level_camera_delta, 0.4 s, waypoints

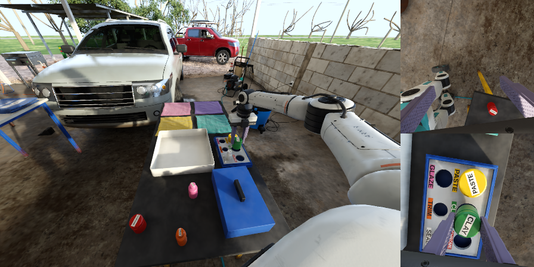R 209 489 572, 0 100 -1, 99 0 11, 48. L -401 233 -21, 0 100 0, -48 0 88, 128. Base. Head -29 37. Camera 571, 0 61 80, 100 0 0

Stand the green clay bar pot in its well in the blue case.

R500504500500500500493 L500500500500500500500 B500500500 E500501
